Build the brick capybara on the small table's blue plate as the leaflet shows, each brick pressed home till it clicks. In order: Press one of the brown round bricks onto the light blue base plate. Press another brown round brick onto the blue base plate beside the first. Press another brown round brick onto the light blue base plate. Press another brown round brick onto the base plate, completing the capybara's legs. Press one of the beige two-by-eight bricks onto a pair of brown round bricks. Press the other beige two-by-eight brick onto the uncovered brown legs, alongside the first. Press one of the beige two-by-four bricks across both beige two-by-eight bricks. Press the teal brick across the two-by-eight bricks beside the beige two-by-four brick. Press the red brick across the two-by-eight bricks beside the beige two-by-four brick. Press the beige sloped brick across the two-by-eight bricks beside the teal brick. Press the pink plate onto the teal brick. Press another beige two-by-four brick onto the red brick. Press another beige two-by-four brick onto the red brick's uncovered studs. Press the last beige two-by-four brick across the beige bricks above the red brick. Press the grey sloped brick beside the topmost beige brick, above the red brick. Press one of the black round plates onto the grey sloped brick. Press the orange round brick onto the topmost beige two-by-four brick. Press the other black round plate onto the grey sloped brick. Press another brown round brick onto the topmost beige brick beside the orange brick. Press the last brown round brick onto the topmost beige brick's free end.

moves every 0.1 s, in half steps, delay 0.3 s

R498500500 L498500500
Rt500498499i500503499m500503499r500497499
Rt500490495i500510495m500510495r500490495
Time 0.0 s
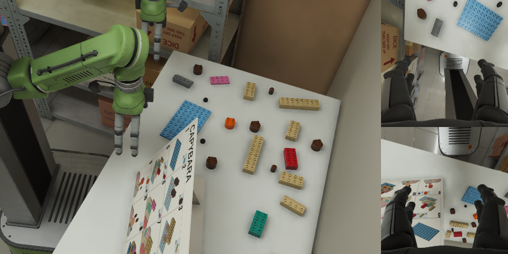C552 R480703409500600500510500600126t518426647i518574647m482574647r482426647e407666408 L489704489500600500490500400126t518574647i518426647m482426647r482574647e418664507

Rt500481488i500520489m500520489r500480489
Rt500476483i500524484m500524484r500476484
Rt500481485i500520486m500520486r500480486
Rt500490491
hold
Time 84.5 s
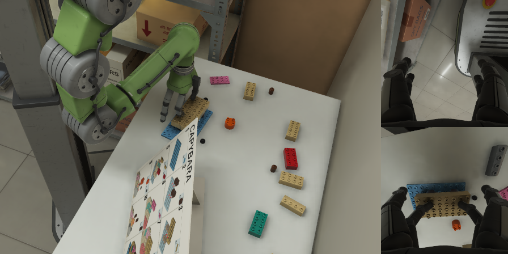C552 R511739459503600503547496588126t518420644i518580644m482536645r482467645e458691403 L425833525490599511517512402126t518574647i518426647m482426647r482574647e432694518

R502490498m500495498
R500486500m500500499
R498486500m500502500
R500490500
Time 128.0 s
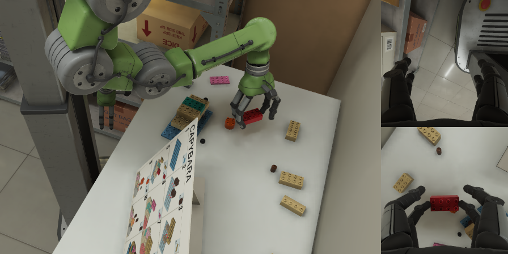C552 R561727439511597476411500455074t518455647i518545647m482537647r482462647e488662414 L440823519491599512508512401126t518574647i518426647m482426647r482574647e447684511

R456498507502442502500
R458496507500442500500
R458498505500442500500e456504463
R458498505500442500500e456516463
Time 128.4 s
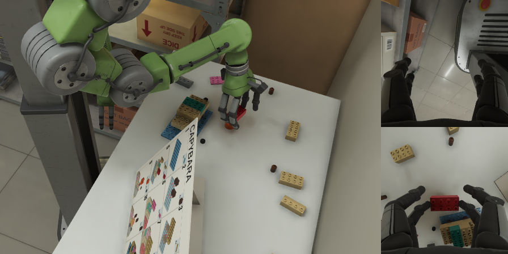C552 R551727442520597484439500421074t518455647i518545647m482537647r482462647e476661407 L440823519491599512508513401126t518574647i518426647m482426647r482574647e447684511

R458496505500442500500e458520464
R458494505500440502500e462520466
R458496505500440502500e464520468 Le504500498
R458494505500442500500e466518470
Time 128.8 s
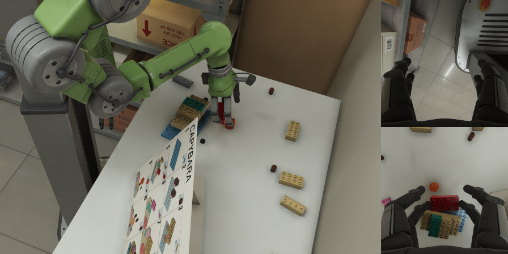C552 R543726443525597493474500403074t518455647i518545647m482537647r482462647e466662399 L440823519491599512508512401126t518574647i518426647m482426647r482574647e447684511

R460494504500442500500e468516472
R460494504500442502500e470516478
R458492503500442502500e474516480 Le504500498
R458492503500440500500e474514482
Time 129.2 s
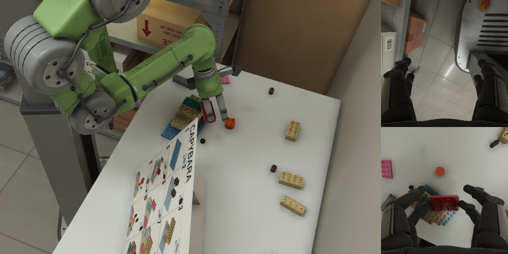C552 R533725445526596506524499403074t518455647i518545647m482537647r482462647e458666392 L440822519491599512508513401126t518574647i518426647m482426647r482574647e446684511

R460496504500440500500e478514486
R460504504500440502500e480514488 Le502500500
R462510504500446502500e484506490
R474520502500466502500
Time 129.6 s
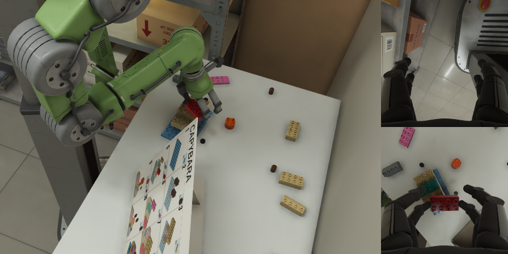C552 R523723446521596516564499423074t518455647i518545647m482537647r482462647e452669386 L441823519492599512508512401126t518574647i518426647m482426647r482574647e446684511

R486528502
R494520500500498500500
R498508500
hold
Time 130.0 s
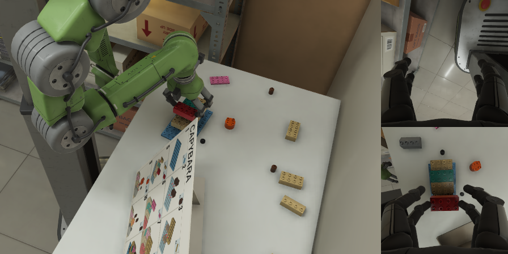C552 R515725447513597522588499452074t518455647i518545647m482537647r482462647e448671384 L440823519491599512508513401126t518574647i518426647m482426647r482574647e446684511

hold
hold
hold
R502500500
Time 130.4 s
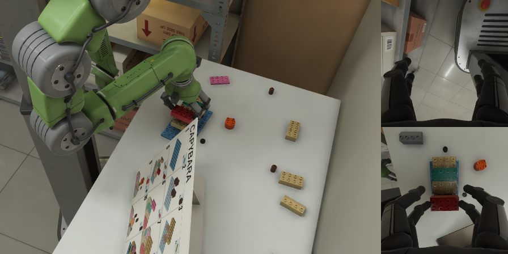C552 R514728447513597522588499453074t518455647i518545647m482537647r482462647e448671383 L440823519491599512508513401126t518574647i518426647m482426647r482574647e446684511

R504500500
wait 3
R500508500
R500518498498498502500
R500520498
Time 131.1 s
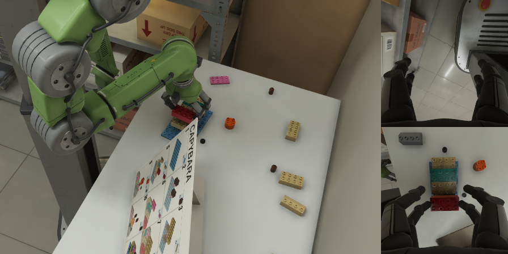C552 R515728447513597523588499453074t518455647i518545647m482537647r482462647e448671383 L440823519491599512508513401126t518574647i518426647m482426647r482574647e446684511

R500518500498500500500
R500514502
R502512502
R502510502
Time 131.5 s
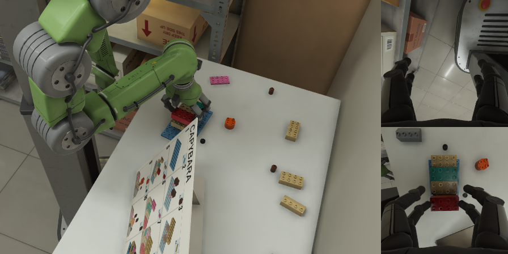C552 R514731447512597522589500453074t518455647i518545647m482537647r482462647e449672384 L440823519491599512508513401126t518574647i518426647m482426647r482574647e446684511

R502508500
R500508500
R500508500
R500510498
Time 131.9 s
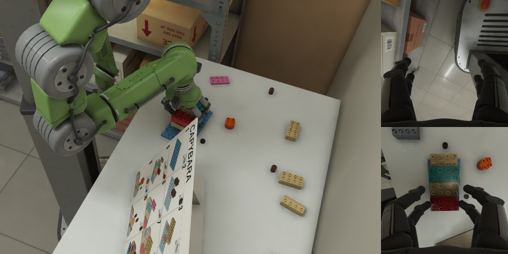C552 R515734447512597521588499453074t518455647i518545647m482537647r482462647e449672383 L440823519491599512508513401126t518574647i518426647m482426647r482574647e446684511

R500510498
R500510498
hold
hold
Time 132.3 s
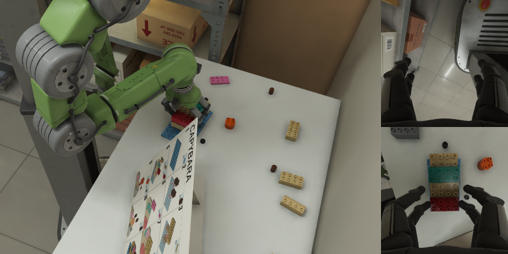C552 R515735447512597521588499453074t518455647i518545647m482537647r482463647e449672383 L440822519491599512508513401126t518574647i518426647m482426647r482574647e446684511

R500502498m500492499r500508499
R500496498m500500501r500501500
R500496500t500499500i500501500m500501500r500499500
Rt500498500i500502500m500501500r500499500
R500496500t500497500i500503500m500502500r500498500
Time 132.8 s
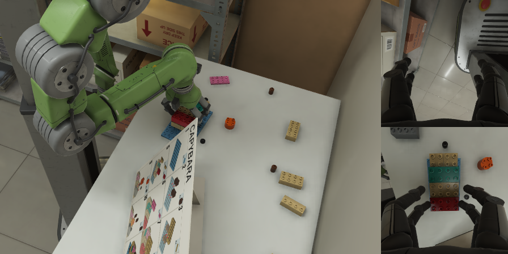C552 R515735447512597521588499453074t518455647i518545647m482537647r482462647e449672383 L440823519491599512508513401126t518574647i518426647m482426647r482574647e446684511

R500494500t500496500i500504500m500502500r500497500
R502488500502500500500t500498500m500503500r500497500
R502484500t500501500i500501500m500506499r500493500
R500482498502500500500t500501500i500499500m500507499r500493500
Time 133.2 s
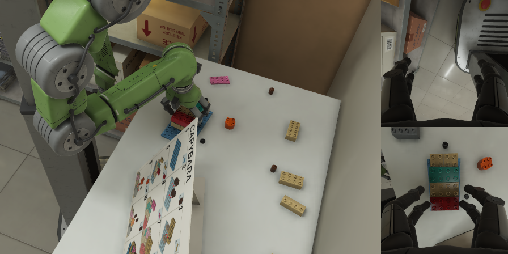C552 R514734447512597521588499453079t518452647i518547647m482540648r482460647e449672383 L440823519491599512508513401126t518574647i518426647m482426647r482574647e446684511

R500486498t500501500
R502492500
hold
hold
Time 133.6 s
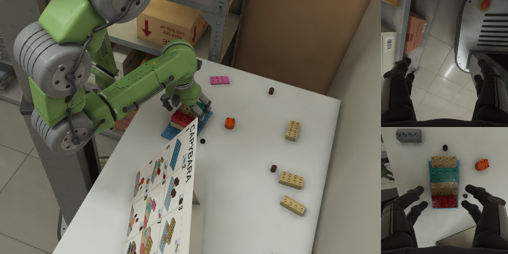C552 R514730447512597523588500453081t518452647i518549647m482546647r482454647e448672383 L440823519491599512508513401126t518574647i518426647m482426647r482574647e446684511

R500500500
Rm500490500r500508500
Rm500487501r500515500
Rm500488501
Rm500489501r500512501
Rm500489500r500511500
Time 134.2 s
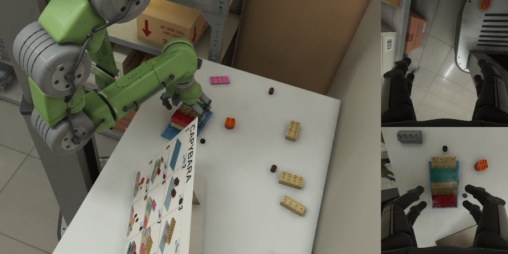C552 R515730447512597523588500453080t518452647i518548647m482546647r482453647e448671383 L440823519491599512508513401126t518574647i518426647m482426647r482574647e446684511

Rm500488500r500511500
Rm500488499r500512499
Rm500489499r500511499
hold
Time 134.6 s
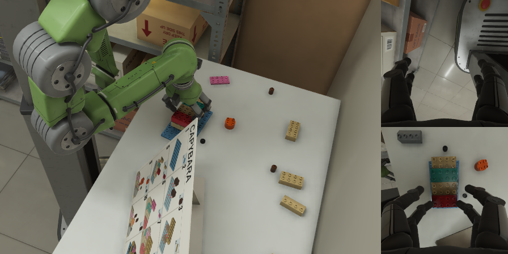C552 R515730447512597523588500453080t518452647i518548647m482531648r482469648e448671383 L440823519491599512508513401126t518574647i518426647m482426647r482574647e446684511

hold
hold
R500506500
R500514500
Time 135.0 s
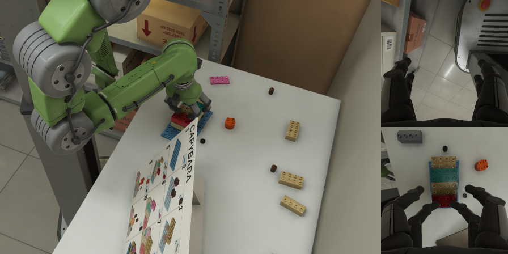C552 R515730447512597523588500453080t518452647i518548647m482518647r482482647e448671383 L440823519491599512508513401126t518574647i518426647m482426647r482574647e446684511

R500518498
R500518498
R500522498
R498528498m500500501
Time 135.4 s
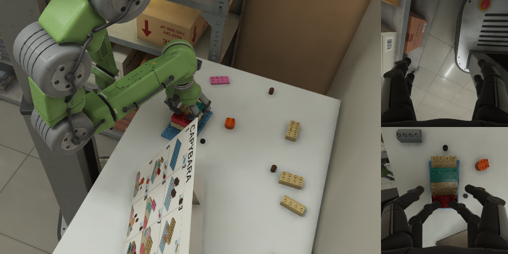C552 R514731447512597523588500453080t518452647i518548647m482517647r482483647e448672383 L440823519491599512508513401126t518574647i518426647m482426647r482574647e446684511

R498526498502500502500m500501502r500501502
Rm500500502r500502502
Rm500498502r500503502
Rm500497502r500503502
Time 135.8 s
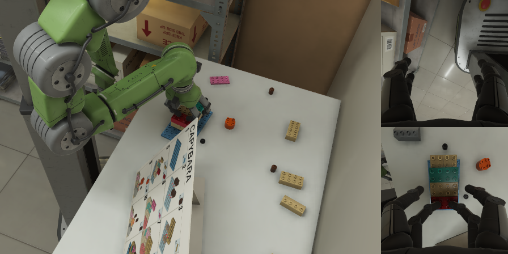C552 R515733447513597523588499453080t518452647i518548647m482516645r482484645e449672383 L440822519492599512508513401126t518574647i518426647m482426647r482574647e446684511

R498520496
R500508496m500499500r500501500
R500494498t500499500i500501500m500501499r500499499
R502478500t500498500i500502500m500503499r500497499
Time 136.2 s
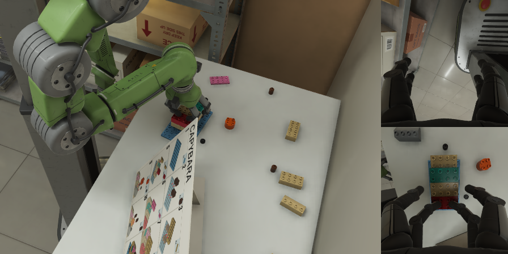C552 R515733447512597523588500453080t518452647i518548647m482516646r482485646e448672384 L440823519492599512508513401126t518574647i518426647m482426647r482574647e446684511

R504464498502502500500t500496500i500504500m500508500r500492500
R510452488500510500500t500491500i500509500m500519501r500481501
R520444474500520498500m500524501r500476501
R539450456500532498500t500496500i500505500m500525500r500475500e484504532
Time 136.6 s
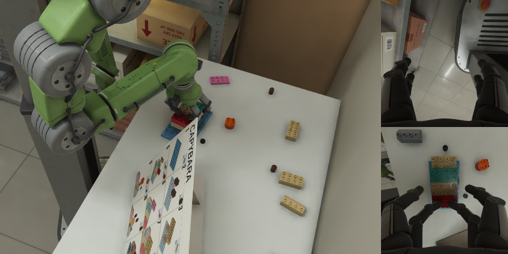C552 R515730447512597523588500453082t518451647i518549647m482517646r482484646e448672384 L440823519491599512508513401126t518574647i518426647m482426647r482574647e446684511

R551466443500540500500t500501500i500500499m500518500r500481500
R555478439500538500500t500504500i500497500
R551486445498534500500t500505500i500496500
R538492458498526500500t500505500i500496500
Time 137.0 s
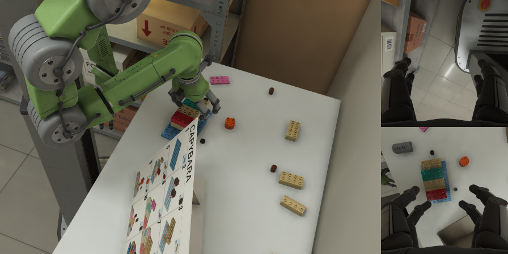C552 R521719440517596521578500438097t518443647i518557647m482542647r482459647e445671387 L440823519491599512508513401126t518574647i518426647m482426647r482574647e446684511

R524496472498518500500t500504500i500495500
R512498486t500503500i500495500
hold
hold
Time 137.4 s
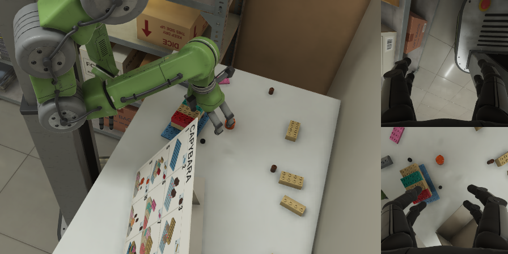C552 R530716429521596517562500422088t518449647i518553646m482548647r482452647e445672398 L440823519491599512508513401126t518574647i518426647m482426647r482574647e446684511

hold
B496502500
B486507500
R498500500 B477511499
B476511499
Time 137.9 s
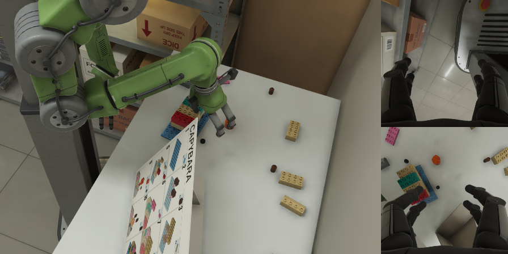C552 R531716428521597516560500420082t518451647i518549647m482548647r482452647e446672398 L440823519491599512508513401126t518574647i518426647m482426647r482574647e446684511

B485507500
hold
hold
hold
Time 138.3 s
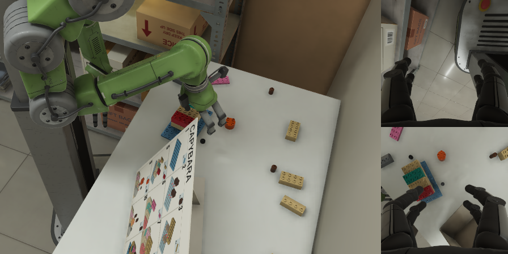C552 R523716431521597516560500420082t518451647i518549647m482548647r482452647e437672402 L433822522491599512507513401126t518574647i518426647m482426647r482574647e438684514

hold
hold
hold
hold
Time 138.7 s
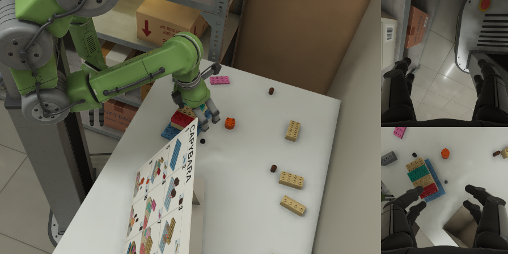C552 R522716432521597516560500420081t518451647i518549647m482548647r482452647e437673403 L431823522491599512507513401126t518574647i518426647m482426647r482574647e436684515

hold
hold
R514494492500506500500i500499500m500499500r500501500
R524486484500516502500t500504500i500496500m500497500r500503500
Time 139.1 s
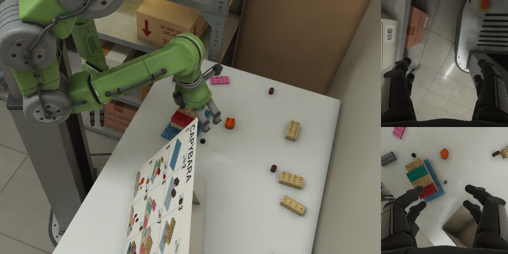C552 R521716432521597516560500420081t518451647i518549647m482548647r482452647e436672402 L431823522491599512508513401126t518574647i518426647m482426647r482574647e436684515

R536488478500532502500t500502500i500495500m500496500r500504500
R544496472498548502500t500511500i500483499m500483499r500517499
R548502469498556502500t500499500i500499500m500499500r500501500
R550508469498558502500t500508499i500489499m500489499r500511499
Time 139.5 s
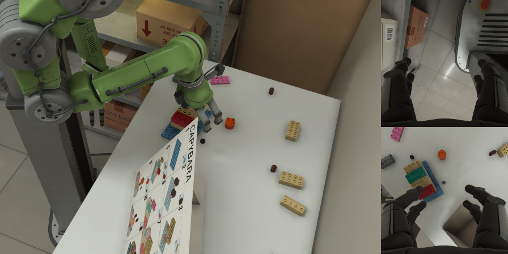C552 R524714430521597514556500417080t518452647i518548647m482548647r482452647e438673403 L431822522491599512507513401126t518574647i518426647m482426647r482574647e436684515

R550510469498558502500t500497500i500507500m500507500r500493500
R550510467500558502500
R550510467500558502500
R550510467500558502500
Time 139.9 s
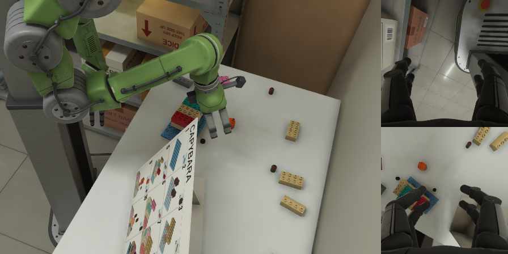C552 R534715423524597505519500402066t518457647i518539646m482540647r482460647e447676407 L431823522491599512508513401126t518574647i518426647m482426647r482574647e436684515

R548508465500558502500
R546508465500558502500
R546510463500556502500
R546510463500556502500
